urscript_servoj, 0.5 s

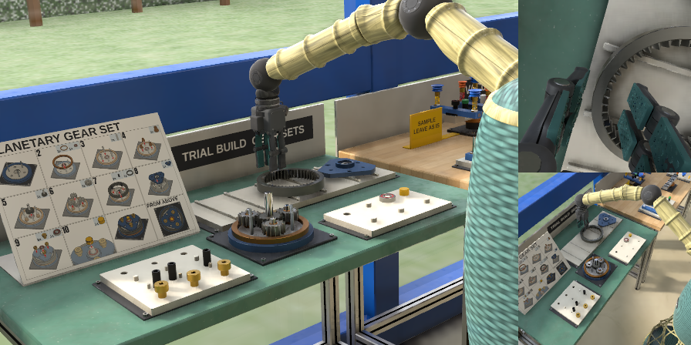R joints 121 26 17 59 -31 -67 -75, 945 -458 81, 0 0 -100, -97 25 0, 42. Torso joints 559. Camera -224 1076 615, 59 -75 -28, -79 -61 -6
servoj([2.1177, 0.4523, 0.3030, 1.0239, -0.5436, -1.1654, -1.3121])
rq_move(160)
set_torso([0.559])

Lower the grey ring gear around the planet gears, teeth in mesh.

servoj([2.0791, 0.4537, 0.3003, 1.0263, -0.5383, -1.1249, -1.3041])
